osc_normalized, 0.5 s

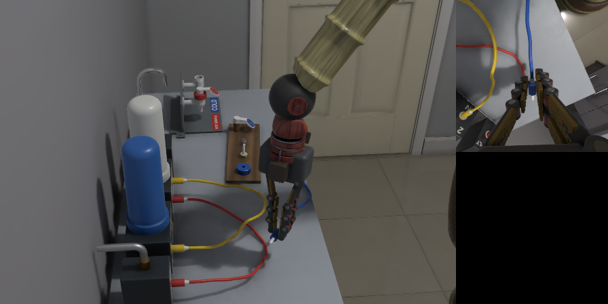R 641 -121 943, 8 6 -99, -60 80 0, 13. Camera 1125 622 1717, -37 -74 -56, -89 45 -1

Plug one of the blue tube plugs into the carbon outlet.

[0.626, -0.292, 0.187, 0.011, 0.008, -0.431, 1.00]
